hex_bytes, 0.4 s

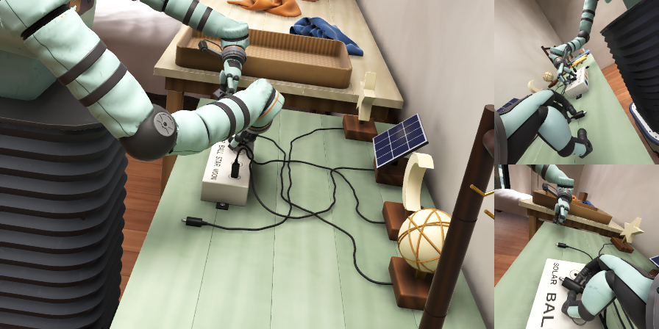R 47 562 1279, -39 89 23, 50 0 86, 7, tips 14 22 90, 15 47 91, 6 36 62. L 6 554 1528, -17 93 -32, -30 26 92, 17, tips 13 -19 91, 14 -60 91, 5 -37 62. Camera 605, 5 43 90, 99 -12 0

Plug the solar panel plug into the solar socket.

85983670179E5626E1FFF80D8347E98127C77E88008037D3800800800800800800CA0800800800800800800800800800
